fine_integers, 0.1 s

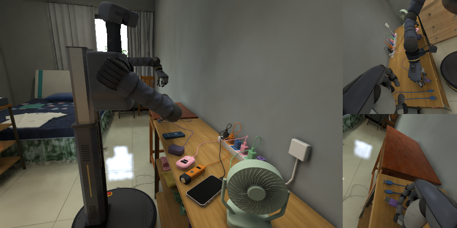R 332 285 33, -9 6 -99, 36 93 3, 0, tips 18 37 106, 20 52 107, 6 44 69, -10 41 61, -21 40 56. L 328 390 272, 0 0 -100, -46 89 0, 10, tips 17 -30 106, 17 -65 108, 6 -44 74, -10 -40 66, -21 -39 60. Base. Camera 182 -942 442, 17 95 -28, 99 -17 3
33207,28536,3312,-5633,-29912,-727,0,1794,3700,10578,1955,5185,10748,592,4399,6935,-973,4069,6149,-2139,4008,5572,32840,38993,27201,7400,-30492,40,974,1744,-2962,10628,1747,-6481,10792,649,-4390,7412,-986,-4034,6575,-2132,-3917,5963,0,0,0

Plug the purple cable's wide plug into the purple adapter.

33621,27932,3684,-5363,-29911,-704,0,1867,4097,10379,2007,4828,10552,585,4401,6949,-977,4072,6144,-2106,4007,5587,32841,38996,27191,7400,-30491,38,1036,1737,-2880,10704,1734,-6495,10797,646,-4391,7423,-988,-4034,6582,-2106,-3920,5973,2,0,-4
